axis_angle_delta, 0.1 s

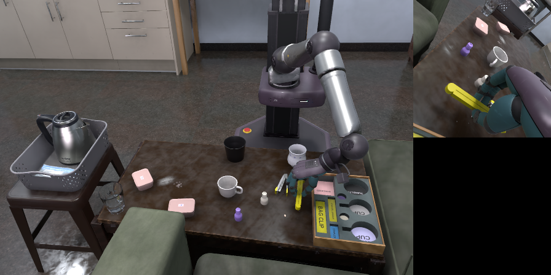R 638 72 92, 0 -11 -99, -4 -99 11, 11, tips 15 34 124, 23 60 125, 6 60 125, -10 43 56, -22 42 51. Base. Camera 1445 7 908, -78 -22 -59, -21 97 -9

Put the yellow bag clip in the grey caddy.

position: 2.7 5.3 -1.7; rotation: -0.26 -0.04 0.96 2.1; gripper: 0.0; thumb: 0.1 1.2 -0.4; index: -0.1 -0.6 -0.2; middle: 0.0 -0.7 -0.3; ring: 0.0 -0.1 0.0; little: 0.0 0.0 0.0
base: 0.0 0.0 0.0
